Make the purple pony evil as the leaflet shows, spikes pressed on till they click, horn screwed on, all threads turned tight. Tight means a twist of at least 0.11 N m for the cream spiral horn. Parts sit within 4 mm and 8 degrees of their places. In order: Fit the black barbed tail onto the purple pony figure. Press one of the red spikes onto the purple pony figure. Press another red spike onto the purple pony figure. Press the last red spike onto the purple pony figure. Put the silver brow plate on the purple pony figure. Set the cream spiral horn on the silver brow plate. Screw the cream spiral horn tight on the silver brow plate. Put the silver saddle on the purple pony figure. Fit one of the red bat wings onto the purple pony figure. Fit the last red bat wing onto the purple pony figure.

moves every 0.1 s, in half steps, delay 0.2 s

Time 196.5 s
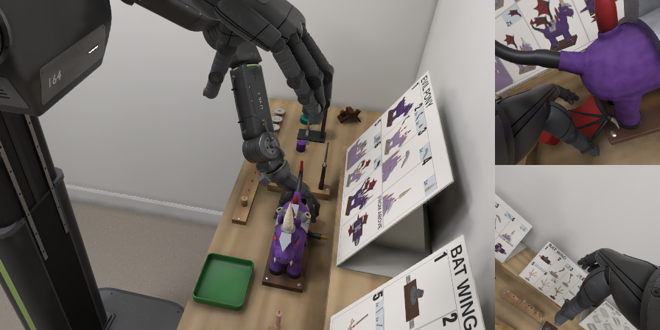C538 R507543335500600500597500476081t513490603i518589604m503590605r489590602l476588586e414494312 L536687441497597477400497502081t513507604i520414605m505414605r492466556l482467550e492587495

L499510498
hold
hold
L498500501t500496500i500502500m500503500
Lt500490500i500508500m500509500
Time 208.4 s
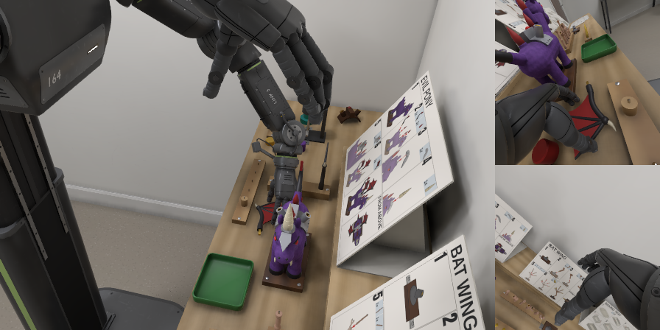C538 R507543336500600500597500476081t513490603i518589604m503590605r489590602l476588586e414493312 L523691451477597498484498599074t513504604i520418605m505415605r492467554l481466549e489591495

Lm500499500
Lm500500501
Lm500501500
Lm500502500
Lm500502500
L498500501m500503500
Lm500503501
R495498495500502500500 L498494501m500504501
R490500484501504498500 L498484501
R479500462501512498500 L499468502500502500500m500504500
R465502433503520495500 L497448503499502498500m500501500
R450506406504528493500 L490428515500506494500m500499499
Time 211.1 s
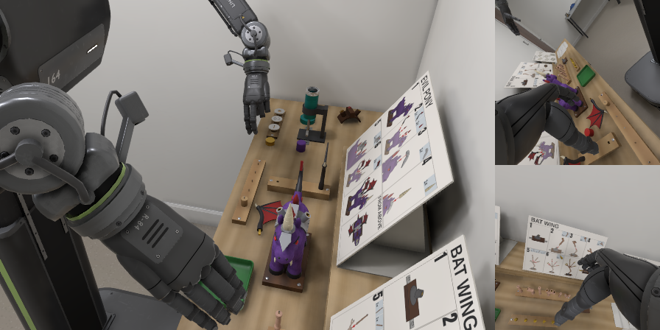C538 R492583319508593535584512448081t513490603i518589604m503590605r489590602l476588586e397547292 L510640479516599497516500599075t513505604i520417605m505417605r492466555l482467550e463553540

R538524641483460498500e619552520
R528518633476460496500e614532523
R520514619470462496500e607506521
R512512600467464494500e596478518
R505510579465468495500e585454515
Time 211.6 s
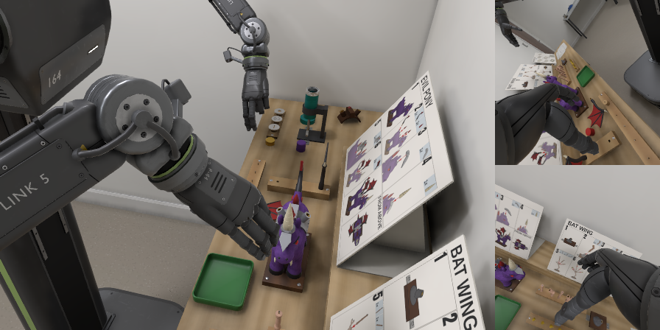C538 R500591344500595530594510468081t513490603i518589604m503590605r489590602l476588586e419567295 L510639480517598497517500598075t513505604i520417605m505417605r492466555l482467550e461552541

R501508558465472495500e569438508
R498506538470478496500e555442510
R496502524476484496500e536452505
R495500514485490498500e524470506
Re513482503
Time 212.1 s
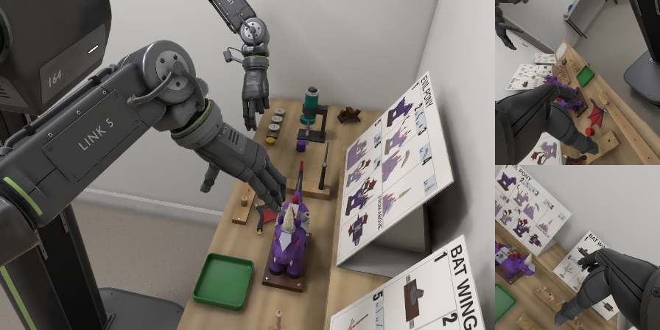C538 R502594360499600507599502488081t513490603i518589604m503590605r489590602l476588586e435559298 L510639480517598497517500598075t513505604i520417605m505417605r492466555l482467550e461552541

hold
R498500499
R498500499
hold
hold
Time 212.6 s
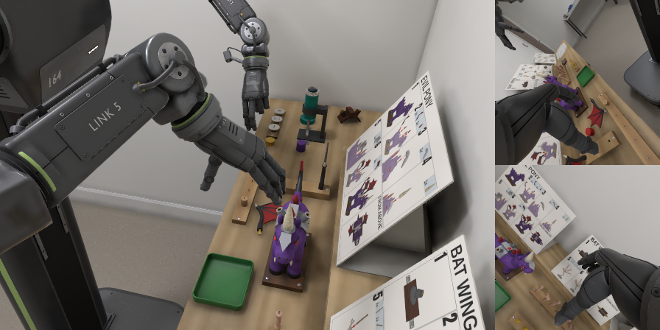C538 R502594361500600500600500492081t513490603i518589604m503590605r489590602l476588586e438555298 L510639480517598497517500598075t513505604i520417605m505417605r492466555l482467550e461552541

hold
hold
R496498499
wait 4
Rr500499500
Ri501500500m501500500r500483501l501493503
Ri502500500r501456489l503469505
Rm502500500r502447464l506449489
Rr502463455l505454465
Rr501487465l504476460
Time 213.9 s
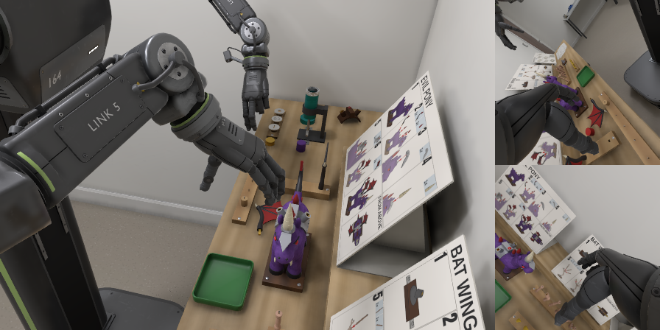C538 R502594361500600500600500492081t513490603i519589604m504590605r490570602l477578590e438555298 L510639480517598497517500598075t513505604i520417605m505417605r492466555l482467550e461552541

Rl501496475
Rr500500496l500501491
Rr500500498l500501498
Li499499500r500500501
Rl500500499 Lt500502500i499497500m500498500r500502510l500501503
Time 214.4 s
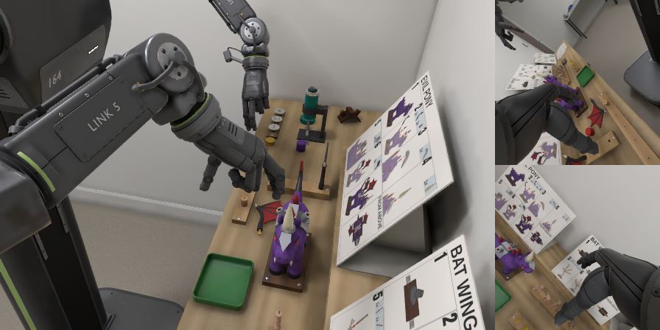C538 R502594361500600500600500492081t513489603i520589604m505590605r491534556l482533551e438555298 L510639480517598497517500598075t513505604i520417605m505417605r492466555l482467550e461552541

Lt500504499i498495499m499496500r499494532l500499522
Lt500505499i498495499m498494500r497467545l497480539
Lr498445536l494450534
Lr499456517l492446515
Lr500476501l496464497
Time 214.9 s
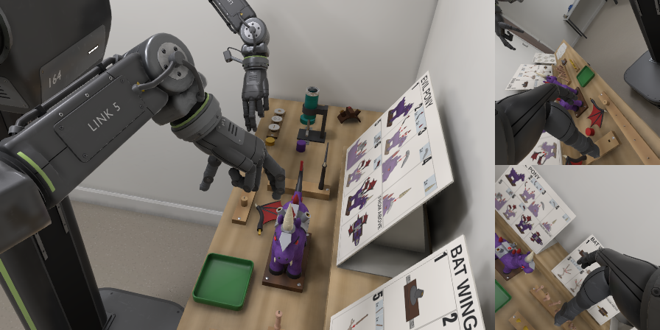C538 R502594361500600500600500492081t513489603i520589604m505590605r491534555l482533550e438555298 L510639480517598497517500598081t513509604i518411604m504412605r490451596l482460582e461552541

Lr500488498l500489496
Ll501495497 B500501500
Ll501498499 B503508501
Ll500498499 B507520501
L501502504 B510530502
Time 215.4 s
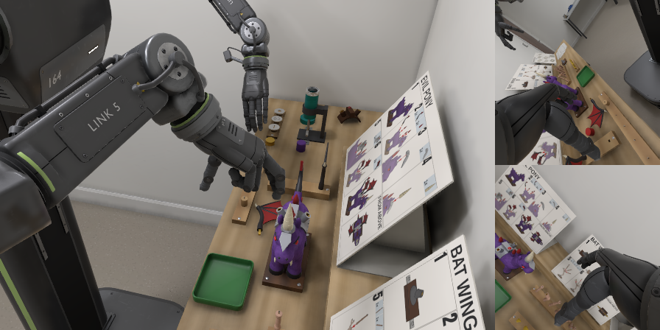C538 R502594361500600500600500492081t513489603i520589604m505590605r491534555l482533550e438555298 L510639480517598497517500598081t513510603i518411604m503411605r489410603l476414587e461552541

R505500511 B509529502
B505519501
R493498498
hold
hold
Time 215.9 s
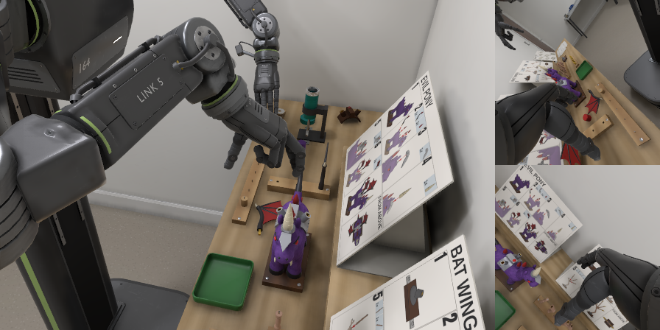C538 R510594375499600499600501493081t513489603i520589604m505590605r491534555l482533550e445555308 L517640493517599496517501599081t513510603i518411604m503411605r489410603l476412586e467552551

hold
hold
hold
hold
hold
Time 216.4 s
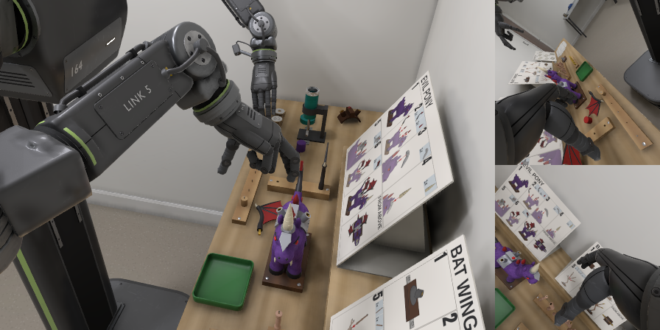C538 R508594371500600500600500493081t513489603i520589604m505590605r491534555l482533550e445555308 L516639491517598497517500599081t513510603i518411604m503411605r489410602l476412586e467552551

hold
hold
hold
hold
hold
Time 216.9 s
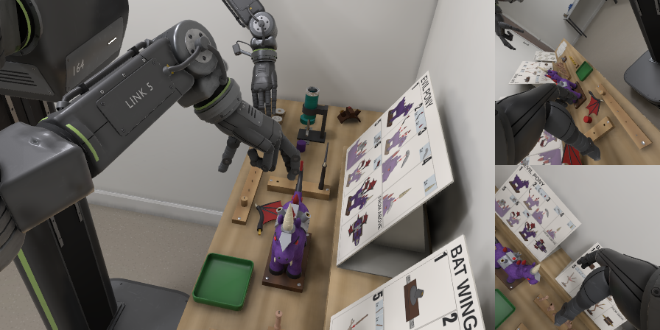C538 R508594372500600500600500493081t513489603i520589604m505590605r491534555l482533550e445555308 L516639491518598497517500599081t513510603i518411604m503411605r489410602l476412586e467552552

R496506509t500504501i500493501m500496500
R496518518t500509501i500488501m500491500e517502508
R496538538t500511501i500486501m500488500e536508519
R497558559t500513500i500488500m500488500e553508527
R498576579t500512500i500489500m500488500e574512545
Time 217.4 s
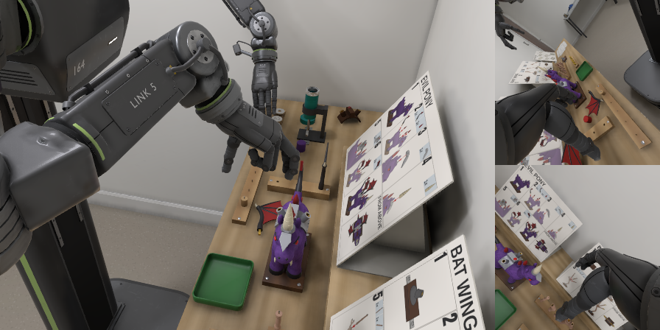C538 R508595373500600500600500493074t513495604i520580605m505584605r491534555l482533550e446556309 L516639491517598497517500599081t513510603i518411604m503411605r489410602l476412586e467552552

R499586591t500512500i500489500m500488500e585512556
R497592598t500513500i500489500m500488500e593514569
R495596599t500512500i500490500m500488500e591520579
R495596599t500510500i500494500m500495500e590522590
R496596600t500503500i500496500m500495500e588518597
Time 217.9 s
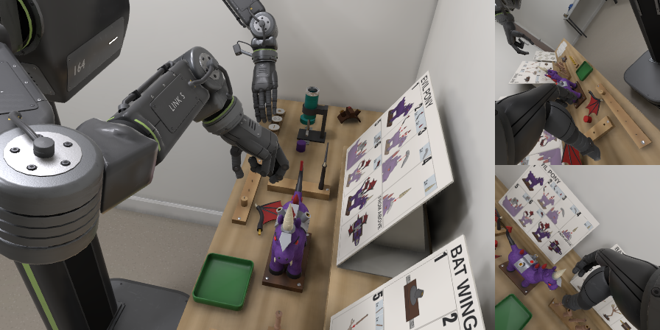C538 R508611389500600500600500492037t513514605i520562606m505565605r491534555l482533550e459558317 L516639491517598497517500599081t513510603i518411604m503411605r489410602l476412586e467552552

R496596600t500503500m500497500e584516608
R496596600t500505499i500496499m500495499e571532612
R497596598t500501500i501500500m500498500e554550610
R497596598i500501500e537568608
R495596599t500499500e524574607
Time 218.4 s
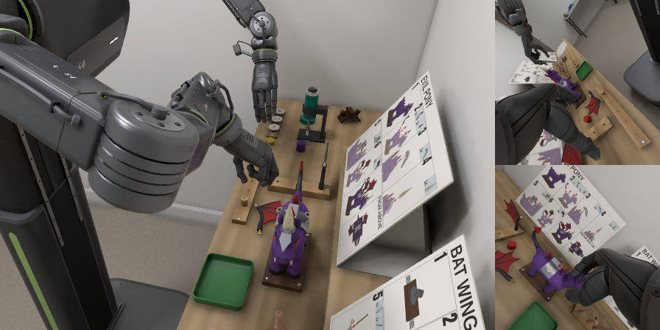C538 R508630409500600500600500492021t513522604i520555605m505557605r491534555l482533550e476562337 L516639491517598497517500599081t513510603i518411604m503411605r489410602l476412586e467552552

R495596599e514576608
R498596594e505574604
R500598585e495572599
R504600571e486568588
R509600556e474574573
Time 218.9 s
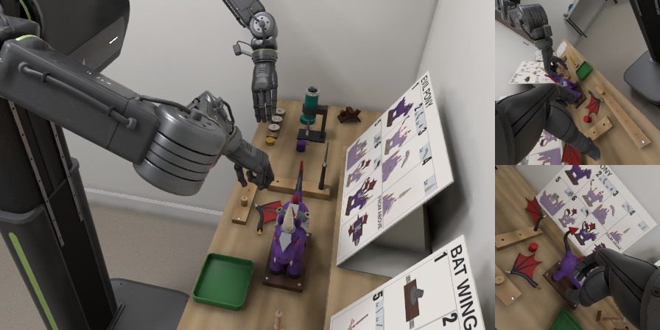C538 R508648427500600500600500492023t513522604i520557605m505557605r491534555l482533550e482575358 L516639491517598497517500599081t513510603i518411604m503411605r489410602l476412586e467552552

R514598538e459582556
R516598523e447588543
R519594509e439586535
R521590501e440578530
R517574493e449560526
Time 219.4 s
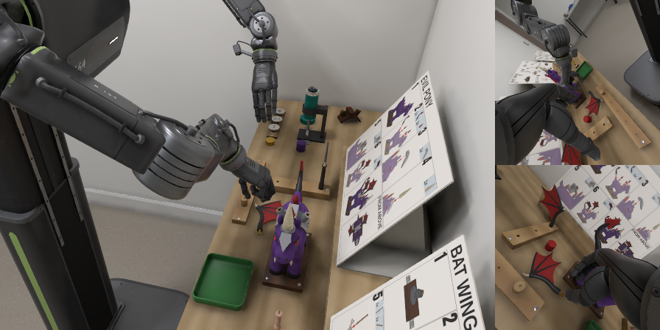C538 R511669439499600500600501493023t513522604i520557605m505557605r491534555l482533550e477590372 L516639491517598497517500599081t513510603i518411604m503411605r489410602l476412586e467552552

R512556491e462542520
R508534490499502498500e476524512
hold
hold
hold
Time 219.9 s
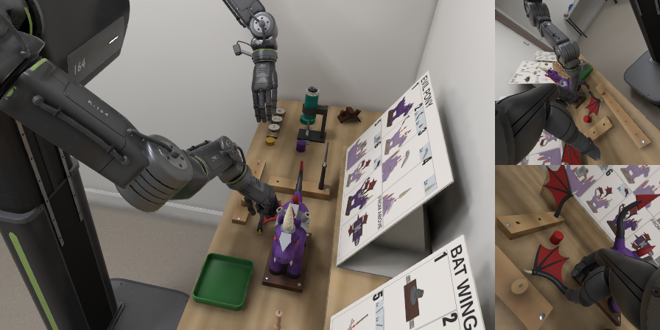C538 R514682439500600500600500492023t513522604i520557605m505557605r491534555l482533550e468601377 L516639491517598497517500599081t513510603i518411604m503411605r489410602l476412586e467552552

hold
R497506497
R497516495500498500500e486514504
R497526495e475522509
R496532493e470528510
R497532495e469524516
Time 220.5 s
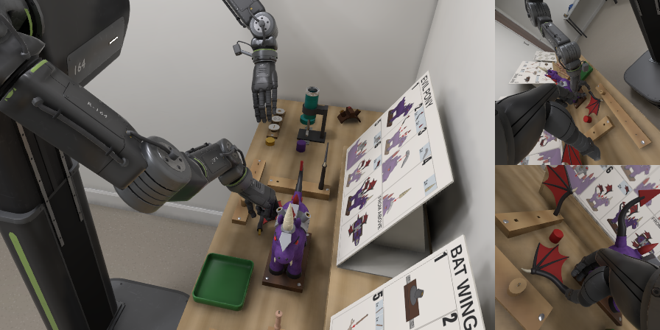C538 R514683438500600500600500492023t513522604i520557605m505557605r491534555l482533550e467602378 L516639491517598497517500599081t513510603i518411604m503411605r489410602l476412586e467552552

R497530495e474520517
R498526499e478516518
R498520499e481514515
R498512499
hold
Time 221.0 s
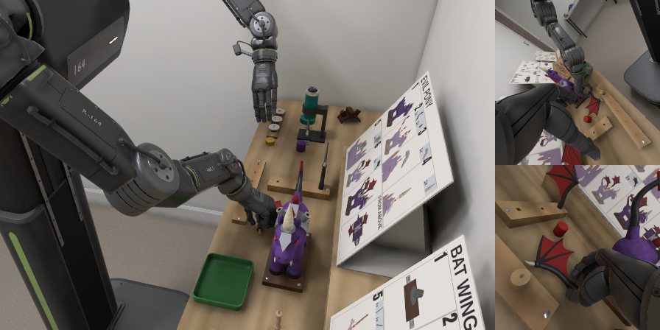C538 R514689437500600500600500493023t513522604i520557605m505557605r491534555l482533550e461607380 L516639491517598497517500599081t513510603i518411604m503411605r489410602l476412586e467552552

hold
Rt500502500i500497500m500497500
Rt500504500i500495500m500495500
R498500499i500495500m500495500e493504504
Rt500504500i500494500m500495500
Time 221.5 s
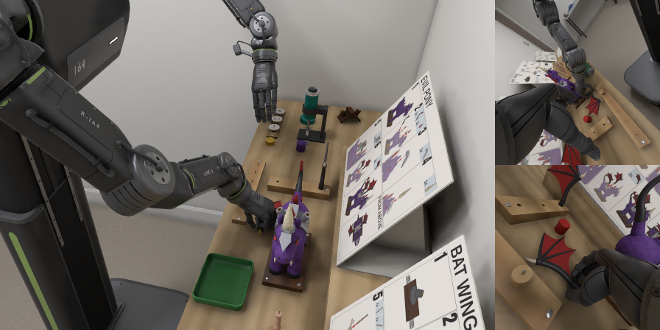C538 R514691437500600500600500493021t513523604i520556605m505556605r491534555l482533550e460608381 L516639491517598497517500599081t513510603i518411604m503411605r489410602l476412586e467552552

Rt500503500i500494500m500495500
Rt500503500m500495500
Rt500507498i500496498m500497498
Rt501516494i499493497m499493496r500500498l500500498
Rt502524490i498491495m499490494l501500498
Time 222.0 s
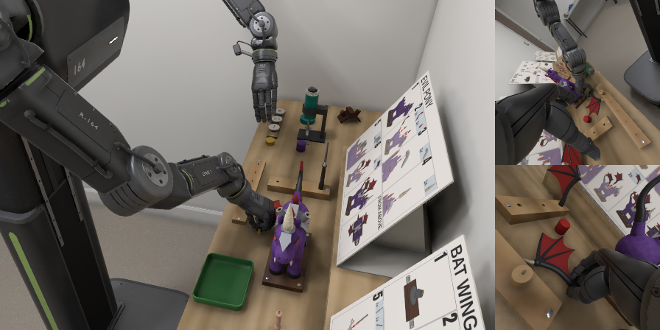C538 R514691437500600500600500493012t513525605i520550606m505550606r491534555l482533550e459609381 L516639491517598497517500599081t513510603i518411604m503411605r489410602l476412586e467552552

Rt502522491r500500498
Rt503522491i498489496m499488494r500500498l501500498e492506502
Rt502518493i499491497m500490495r500500498
Rt502514495i499492498m500491496r500500498l500500498e486510504
Rr500500498l500500498
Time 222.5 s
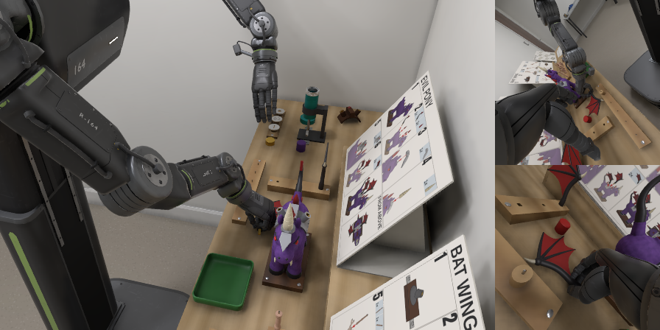C538 R514691437500600500600500493009t513528604i519549605m505550605r492534552l482533547e458609381 L516639491517598497517500599081t513510603i518411604m503411605r489410602l476412586e467552552

R498500499t501515495r500500498
Rm499492496r500500498l500501498
hold
hold
R498486499r500501499l500501498
R496470499
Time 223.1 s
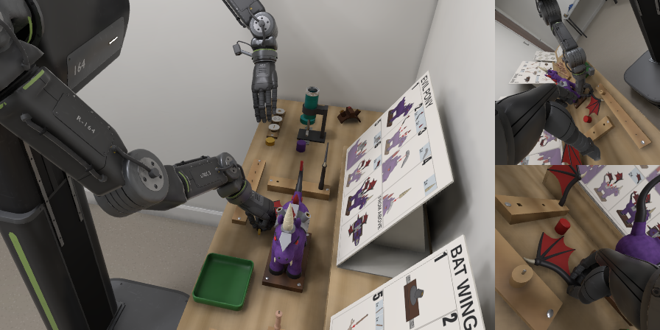C538 R514691437500600500600500493009t513527604i520549605m505550605r492534549l482534544e457610382 L516639491517598497517500599081t513510603i518411604m503411605r489410602l476412586e467552552

R494442500504500499500
R490424501510500497500
R489428499522502496500t501517494r500501499
R489442497534502495500t502519493i499491497m500491496
R488456495542502495500t502521491i498490496m499490495e482502432
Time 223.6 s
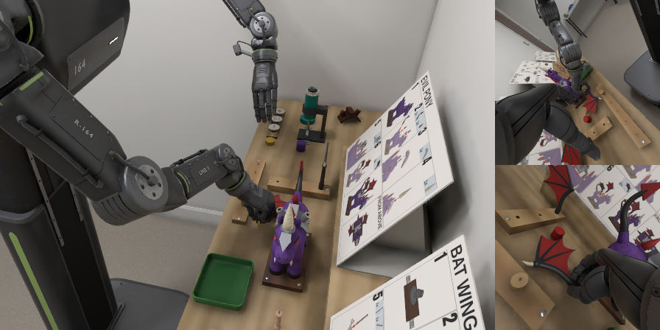C538 R514685438500600501600500493009t513527604i520549605m505549605r492534548l482535543e457610377 L516639491517598497517500599081t513510603i518411604m503411605r489410602l476412586e467552552

R488464495548504494500t502522491i498489496m499489495r500501499e476504432
R488468495550504493500e471504437
R488470495552504493500e462508442
R488470495551504491500e458510449
R488472495551504491500
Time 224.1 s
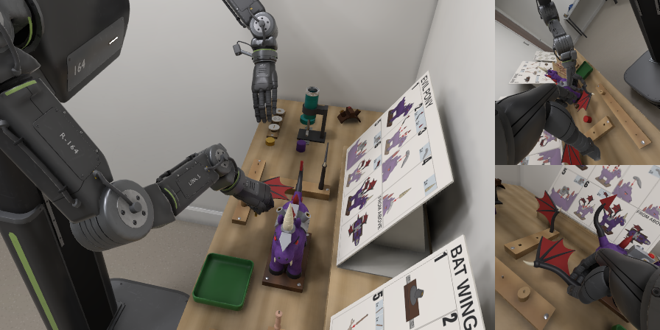C538 R512674438505595530599498490009t513528604i519549605m505549605r492536547l482535543e454611363 L516639491517598497517500599081t513510603i518411604m503411605r489410602l476412586e467552552

R488470495551504491500
R488472495552504493500
R488472495552504493500
R488472495552504493500
R489472497551504491500
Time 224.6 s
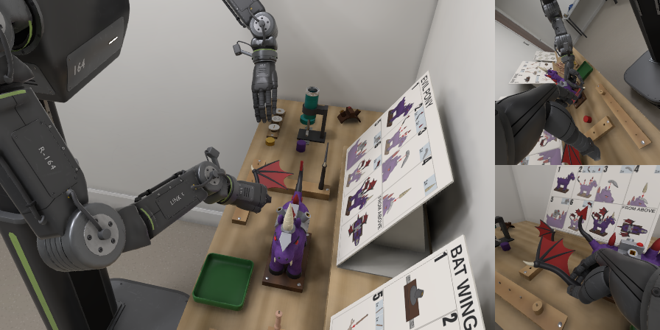C538 R510669438510581558599497487009t513528604i519549605m505549605r492536547l482535542e444613354 L516639491517598497517500599081t513510603i518411604m503411605r489410602l476412586e467552552

R489474497551504491500
R489474499551504491500
R487476499552504493500
R487474499552506493500
R487476497552506493500
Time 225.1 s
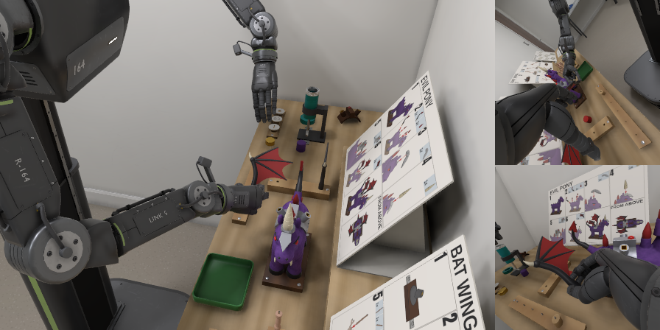C538 R509662439516553583598497483009t513528604i519549605m505549605r492536547l482535542e431617354 L516639491517598497517500599081t513510603i518411604m503411605r489410602l476412586e467552552

R489476497551506491500
R489476497549506491500
R489476499547506492500t501519493i499491496m500491496
R490478501544504493500t501521492i499490496m500490496e468510558
R492484500536504495500t501519493i499491496m500491496e480506549
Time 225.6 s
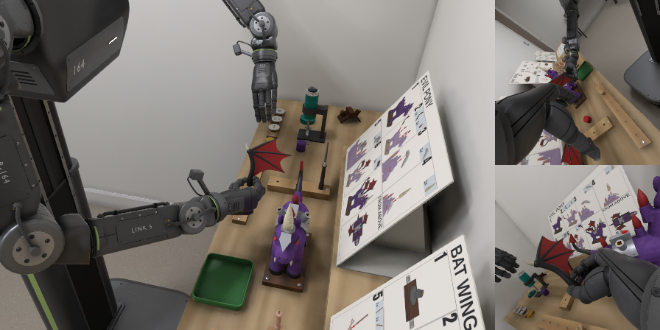C538 R507656439521521596598499479009t513528604i519549605m505549605r492536547l482535542e418622364 L516639491517598497517500599081t513510603i518411604m503411605r489410602l476412586e467552552

R494488500526502495500t500515495i499493498m499493497
R496492499516502498500
hold
Rt501516494i499493497
hold
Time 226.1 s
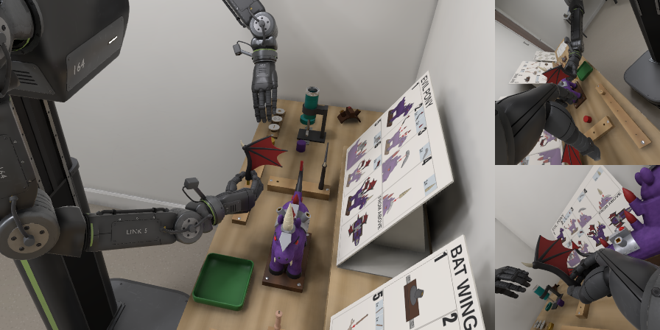C538 R506653440523501597597500477009t512527604i520549605m505550605r492536547l482535542e414623372 L516639491517598497517500599081t513510603i518411604m503411605r489410602l476412586e467552552

hold
L495494489t500495501i500510501m500505500r500506500l500504502
L491488475498500499500t500489501i500515501m500511500r500511500l501508504
L486478448496502499500t500488501i500515501m500512500r500511500l501508504
L481468422496502499500t500488500i500512500m500511500r500511499l500506503
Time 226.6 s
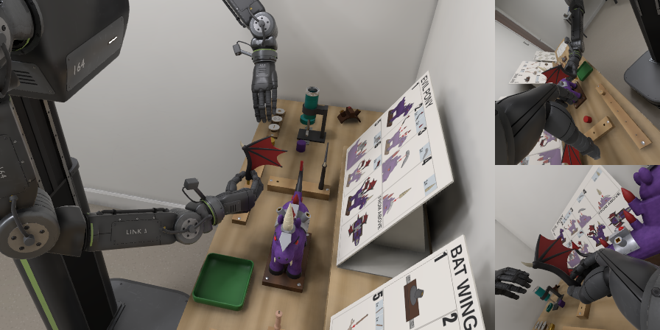C538 R506653440523500597597500477009t512527604i520548605m505550605r492536547l482535542e414623372 L516639491517598497517500599080t513508604i518417605m503413605r489413603l476414587e467552552

L475458399493502498500t500489500i500512500m500512500r500511500l500508503
L473452383491502498500t500488500i500512500m500512500r500511500l500510502
L471448375491502498500t500488500i500510500m500512500r500512500l500511501
L470446371489504499500t500489500i500505500m500511500r500511500l500511500
L468446372489504497500t500497500i500503500m500506500r500505500l500509500
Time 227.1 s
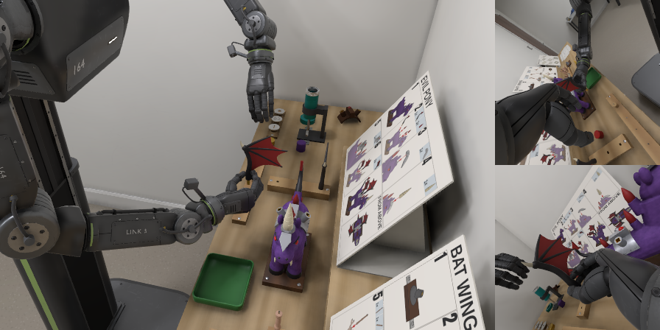C538 R506653439523500597597500477009t512527604i520548605m505550605r492536547l482535542e414623372 L512632474518598493518504598042t513489605i518437605m503433606r489431602l477428592e471553550

L469450374489504497500t500497500m500504500r500504500l500504500e567500457
L473472389t500499500i500502500l500503500e570500452
L478496409493502498500t500494499i500504499m500502499
L484518440t500499500i500501500m500501500
L490528463t500499500i500499500m500499500
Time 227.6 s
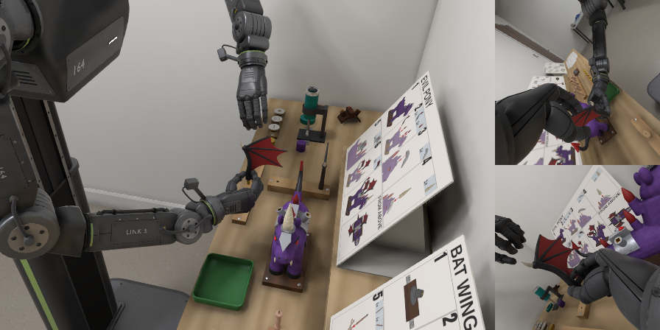C538 R506653439523500597597500477009t512527604i520548605m505550605r492536547l482535542e414623372 L507624450520597487520509598027t513482605i518442605m503441606r489440602l477438592e482553543

L494524485498500501500m500499500
Rt502516494m500492496
hold
hold
hold
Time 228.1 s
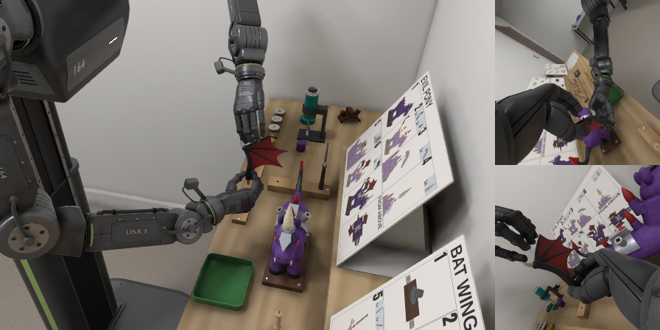C538 R506653440523500597597500477009t512527604i520548605m505550605r492536547l482535542e414623372 L506628444520597485521510597026t513480605i518442605m503441605r489441602l477439592e489556538

hold
hold
L497498497
hold
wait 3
L497512495502500499500
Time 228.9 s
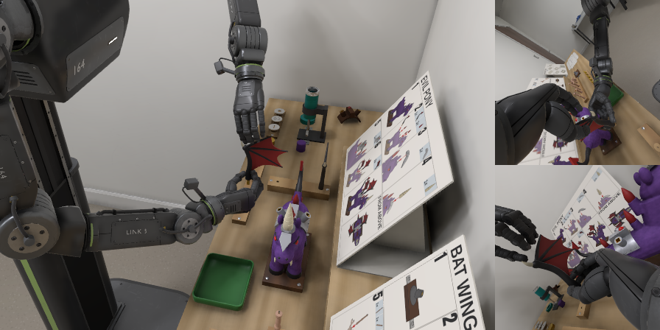C538 R506653439523500597597500477009t513527604i520548605m505550605r492536547l482535542e414623372 L506628444520597485521511597026t513480605i518442605m503441605r489441602l477439592e489556538

L497526490504500501500
L499548488
L501562487504500501500
L501570489
L499568490e518534473
L498556494e515524477
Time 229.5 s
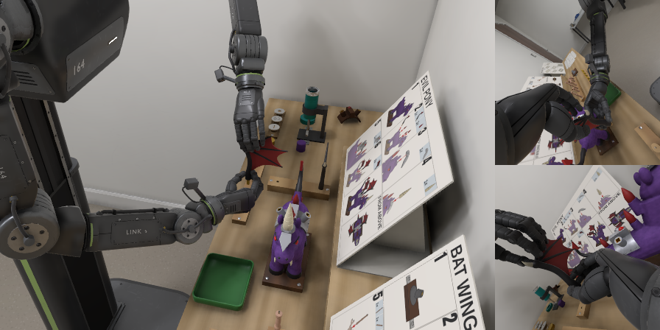C538 R506653439523500597597500477009t513527604i520548605m505550605r492536547l482535542e414623372 L506634443519597487521509597026t513480605i518442605m503441605r489441602l477439592e491559535

L497542495e510520483
L497524497
hold
hold
Lt500497500i500502500m500502500r500503500l500503500
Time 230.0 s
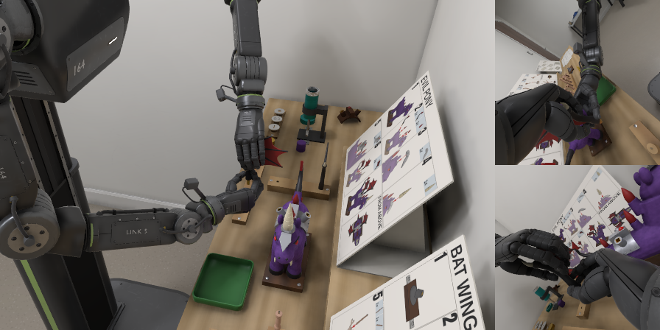C538 R506653439523500597597500477009t513527604i520548605m505550605r492536547l482535542e414623372 L506645442519597488521508598026t513480605i518442605m503441605r489441602l477439592e494564531

Lt500495500i500505500m500505500r500505500l500505500
Lt500495500r500505500l500505500
Lt500495500i500505500m500505500r500505500l500505500
Lt500496500i500505500m500505500r500505500l500506500
Lt500496500i500505500m500505500r500505500l500506500
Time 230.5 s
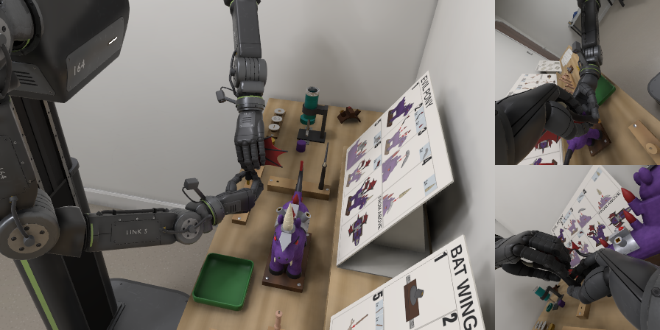C538 R506653439523500597597500477009t513527604i520548605m505550605r492536547l482535542e414623372 L506645442519597488521508598017t513476605i518446605m503446605r489445602l477444592e494564531

Lt500495500i500505500m500505500r500506500l500506500
Lt500495500i500505500m500505500r500506500l501506500
Rt503516494 Lt499500500i500501500m500505500r500506500l501506500
Li500500499m500505500r500505500
Lt500496499i500503499m500500499r500501499l500504500
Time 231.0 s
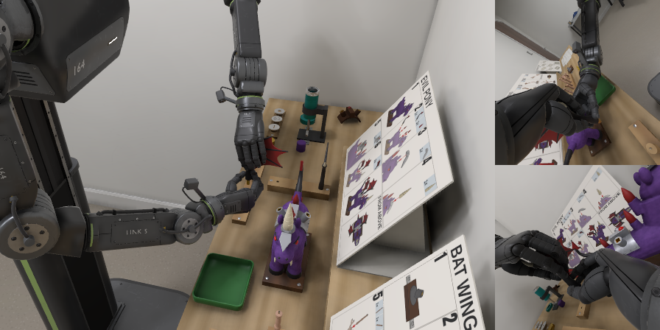C538 R506653439523500597597500477009t513527604i520549605m505550605r492536547l482535542e414624372 L506645442519597488521508598007t513471605i518451606m503452605r489453602l476452592e494564531

Lt501486496i500507498m500501499r500502499
Lt502479493i499511497m500502498r500502499
Lt503476490i499513495m500505498l501501499
Lr501503499
L498500499t502479491i499514494m501506497l501501499
